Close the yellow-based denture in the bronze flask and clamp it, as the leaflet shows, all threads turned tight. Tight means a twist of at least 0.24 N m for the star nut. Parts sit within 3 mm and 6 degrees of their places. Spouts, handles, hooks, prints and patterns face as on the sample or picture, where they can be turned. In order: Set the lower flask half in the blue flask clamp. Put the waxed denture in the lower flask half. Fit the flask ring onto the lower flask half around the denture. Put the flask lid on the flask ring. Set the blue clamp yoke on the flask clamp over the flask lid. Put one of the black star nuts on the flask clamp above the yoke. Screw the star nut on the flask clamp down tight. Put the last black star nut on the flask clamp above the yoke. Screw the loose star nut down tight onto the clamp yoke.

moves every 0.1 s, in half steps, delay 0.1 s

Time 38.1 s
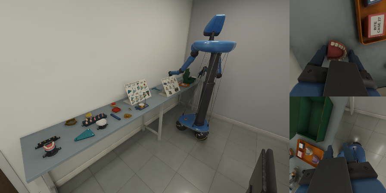C524 R779653821488590541595523479035e809615722 L650690843524597510540500408074e671606770

L500498500500500500496
hold
L500500500500500500496
hold
L500500500500500500496
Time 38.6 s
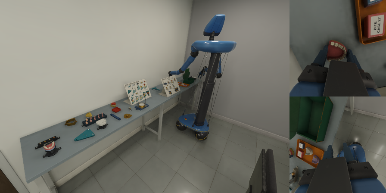C524 R779653821488590541595523479035e809615722 L650690843524597510540500408063e671606770

hold
L500496500500500500496
L500478500500500500505
L500456500
L502442500
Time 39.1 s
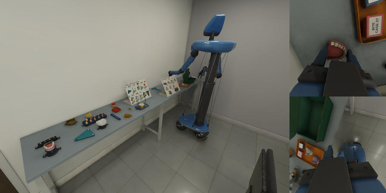C524 R779653821488590541595523479035e809615722 L650687843524597510540500408062e672607769

L502438500
L500448498
L500464500
L500482502
hold
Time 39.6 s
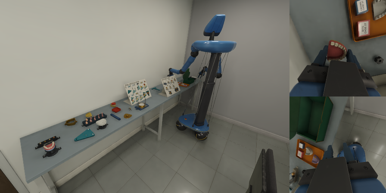C524 R780653821488590541595523479035e809615722 L650674843524597510540500408062e673609766

hold
hold
L510490477502488502500
L521482454506478504500
L527478436508472503500
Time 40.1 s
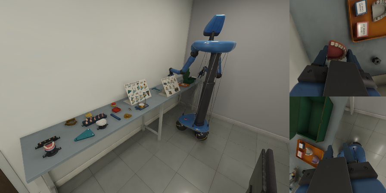C524 R779653821488590541595522479035e809615722 L652672840522597513546501411062e675611764

L529474430508468503500
L531474428508468505500
L531474430508468505500
L531474432508466503500
L529476432508466503500
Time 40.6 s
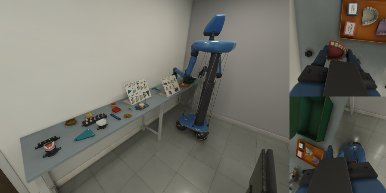C524 R780653821488590541595523479035e809615722 L660665821511596526570511429062e688621738

L529476430508468503500
L531474428508468505500
L531472428508468505500
L529474430508468503500
L527476432508468503500
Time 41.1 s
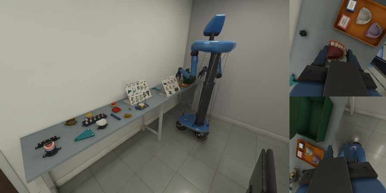C524 R779653821488590541595523479035e809615722 L668658801497593536588519456062e701622712

L525478436508470505500
L520482450506478504500
L513488465504484502500
L505494484
L502498496
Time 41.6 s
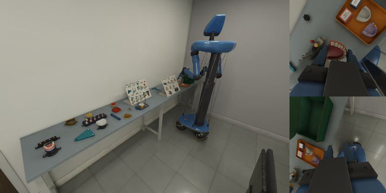C524 R780653821488590541595523479035e809615722 L673653787486591540594524478062e708616691

L500500502500500500500
hold
B499500500
B494500500
B485500500
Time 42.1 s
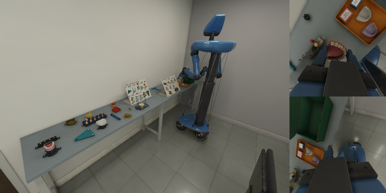C524 R780653821488590541595523479035e809615721 L673654787486591540594524478062e708615690

B474500500
B464501499
B455501499
B447501499
B441501500
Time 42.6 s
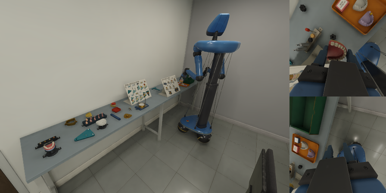C524 R785653804488591541595522479035e813615707 L679654770486591539594524477062e712615676

B438501499
B436501499
L500498500 B434501499
B435501499
B438500499
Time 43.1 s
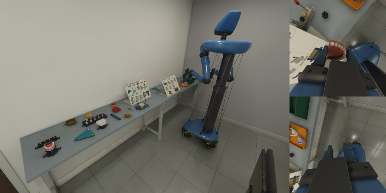C524 R795653773488590541595523478035e823615673 L688653740486591540594524477062e722615642

B442500499
B447501500
B455501500
B464501499
B473500499
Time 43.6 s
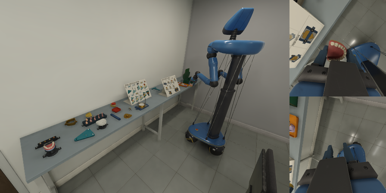C524 R805653740488590541595523478035e832615643 L698653708486591540594524477062e731615613

B483500500
hold
B500502501
B501504502
B500506503
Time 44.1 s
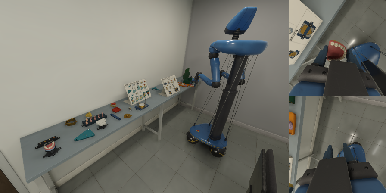C524 R806653735488590541595523478035e835615636 L700653702486591540594524477062e733615605

B499509504
B499512505
B499514506
B499516508
B499519509
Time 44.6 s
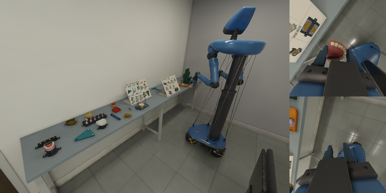C524 R798653734487590541595523480035e829615635 L693653699486591540595524479062e729615603

B500522510
B501524512
B500526513
B499528514
B499531514
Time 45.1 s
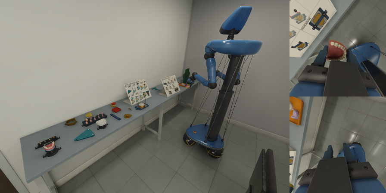C524 R781653731485590540596523484035e818615633 L677653691484591539596524483062e719615597

B500533516
B500535517
B500537518
B499539518
B499541519
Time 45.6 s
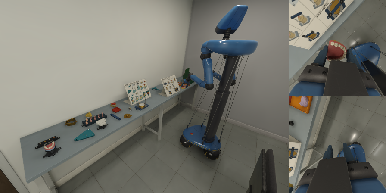C524 R757653724483590539597523490035e800615629 L656653678481591538596524489062e704615587

B499543521
B499545522
B499547522
B499548523
B499549524
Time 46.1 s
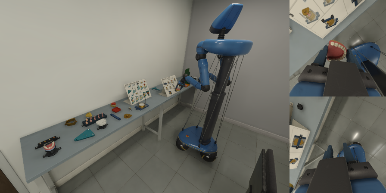C524 R727653714480590538597523498035e778615623 L630653659478591536597524497062e685615573

B499551524
B499552525
B499553526
B499554526
B499556526
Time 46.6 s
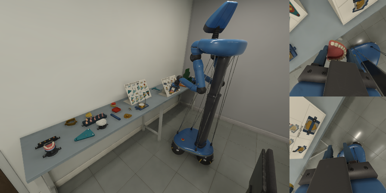C524 R693653699476590535597523508035e753615613 L601653635475591534597524507062e665615554

B499557527
B499557528
B498557528
B498559528
B498559528
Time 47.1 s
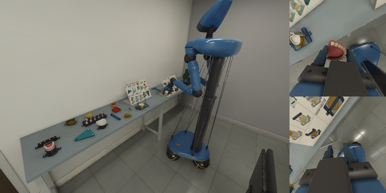C524 R657653678473590533596522518035e726615600 L572653605472591531596524517062e645615532

B499559528
B499559528
B499560529
B498560529
B498560529
